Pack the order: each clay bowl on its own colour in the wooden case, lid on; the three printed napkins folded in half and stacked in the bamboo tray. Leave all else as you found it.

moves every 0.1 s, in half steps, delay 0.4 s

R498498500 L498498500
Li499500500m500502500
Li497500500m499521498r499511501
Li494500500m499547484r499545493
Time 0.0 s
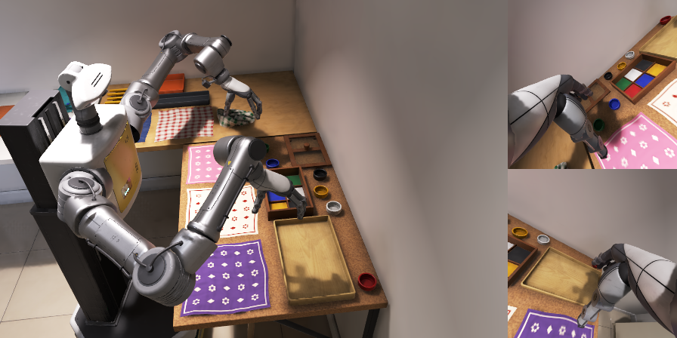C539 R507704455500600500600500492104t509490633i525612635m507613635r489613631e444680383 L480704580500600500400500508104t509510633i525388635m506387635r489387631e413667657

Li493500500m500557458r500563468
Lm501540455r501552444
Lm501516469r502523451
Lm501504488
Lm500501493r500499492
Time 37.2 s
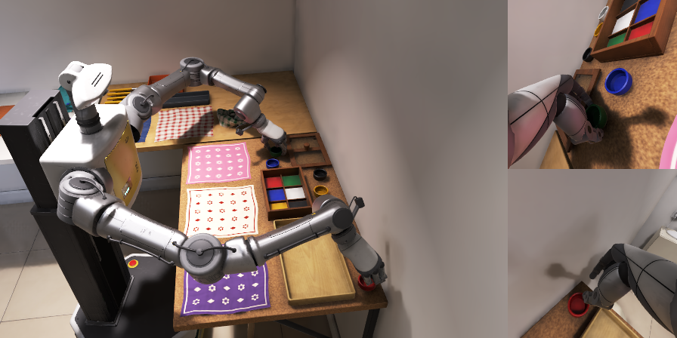C539 R571737424531594515546500411017t515527634i517573635m507547581r489543571e461696407 L513755591513596526411500545030t513484634i517422635m507452579r489457570e427693654

Lt501490499i501510498m500500497r500499497
hold
L496496499t501489499m500500497r500499497
L496488499
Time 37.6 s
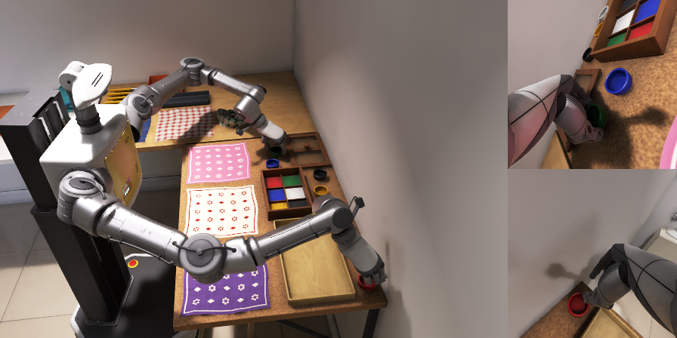C539 R571737424531594515546500411017t515527634i517573635m507547581r489543571e461696407 L513755591513596526411500545029t513483634i516422636m507452574r489457566e427693654

L498476498t501489499m500499497r500499498
L498462498
L498448498
L499438496
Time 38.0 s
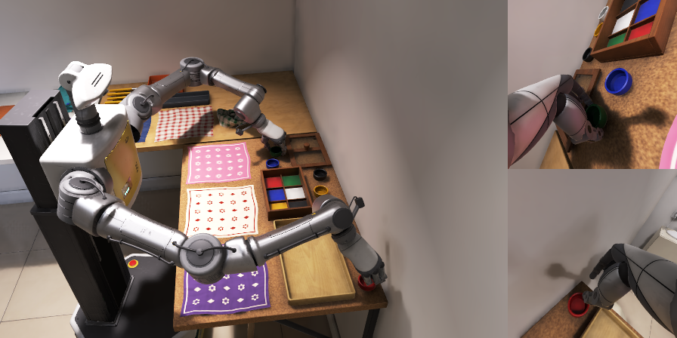C539 R571737424531594515546500411017t515527634i517573635m507547581r489543571e461696407 L513755591513596526411500545029t513483634i517423636m507452571r489455562e427693654

L502438484500502500500
L508456463500504500500
L512474445500504502500
L513488437500506500500
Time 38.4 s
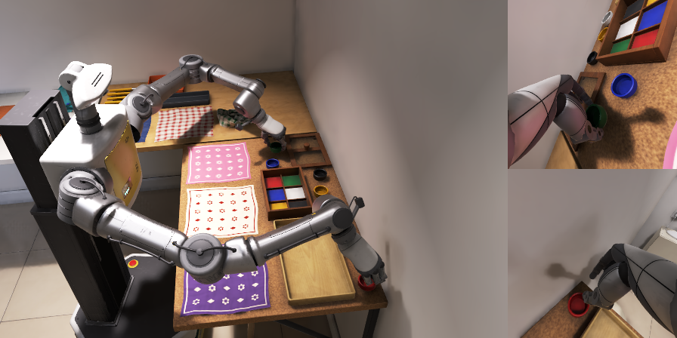C539 R571737424531594515546500411017t515527634i517573635m507547581r489543571e461696407 L513748591513596526411500545030t513483634i517423636m507451568r489454561e427690654

L514496433500508500500
L512498433500508500500
L512496433500506498500
L512496433500506498500
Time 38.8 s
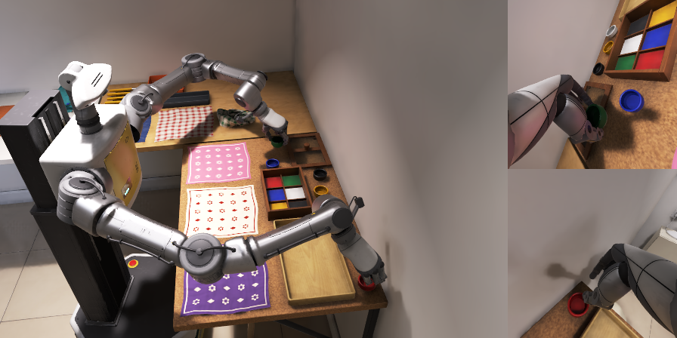C539 R571737424531594515546500411017t515527634i517573635m507547581r489543571e461696407 L515738584513596526412500547030t513483634i517423636m507451568r489454561e432689651

L514498433500508500500
L514498433500508500500
L514498435500508498500
L514498435500506498500
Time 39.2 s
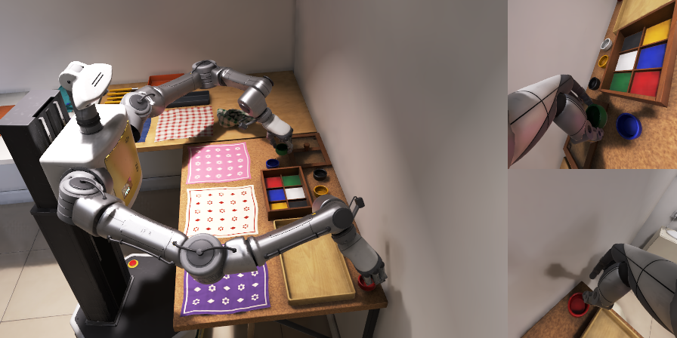C539 R571737424531594515546500411017t515527634i517573635m507547581r489543571e461696407 L519738570515596525414500552030t513483634i517423636m507451568r489454561e443693644

L511502439498506500500
L509510453498506500500
L504518470
L500518486500502498500
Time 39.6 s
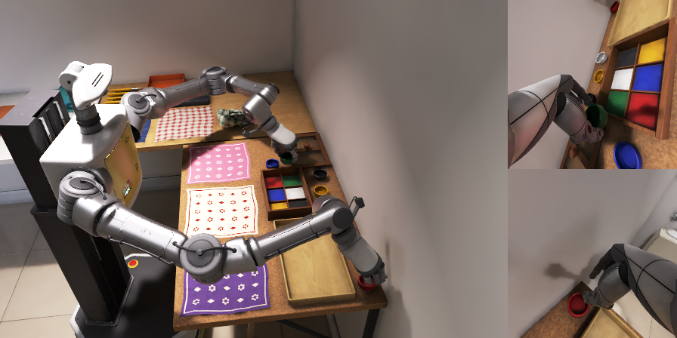C539 R571738424531594515546500411017t515527634i517573635m507547581r489543571e461696407 L522738556516596524418499557030t513483634i517423636m507451568r489454561e454696635

L499514496
hold
hold
hold
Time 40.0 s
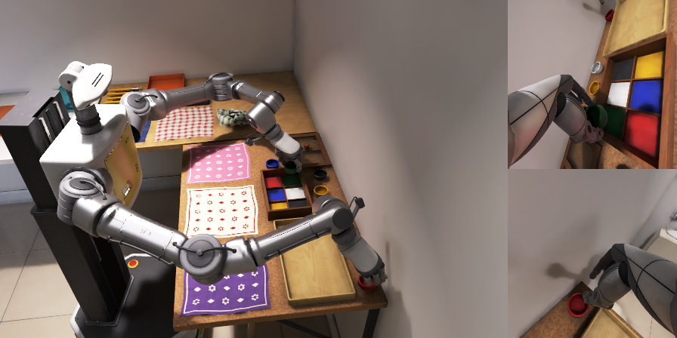C539 R571738424531594515546500411017t515527634i517573635m507547581r489543571e461696407 L525740545517596523420500559030t513483634i517423636m507451568r489454561e460699627

hold
hold
L498498502
hold
hold
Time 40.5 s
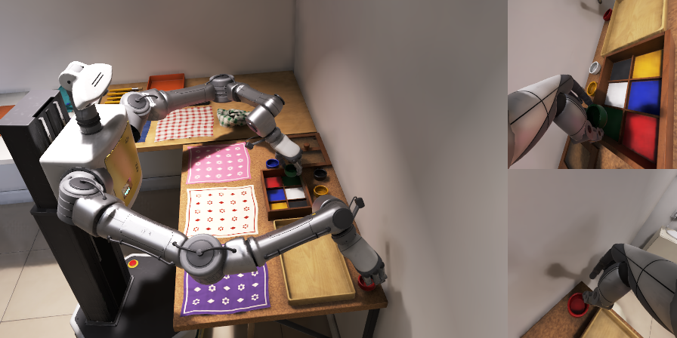C539 R571737424531594515546500411017t515527634i517573635m507547581r489543571e461696407 L525742545518596523420500560030t513483634i517423636m507451568r489454561e460700627

hold
L498500500
L498504500
L498506500
L498508500
L498510500
L498510500
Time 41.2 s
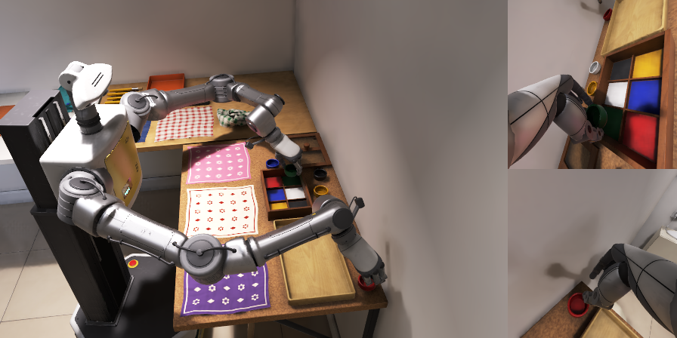C539 R571737424531594515546500411017t515527634i517573635m507547581r489543571e461696407 L525742545518596523420500560030t513483634i517423636m507451568r489454561e460700627

L498510500
L498508500
L498508500
L498508500
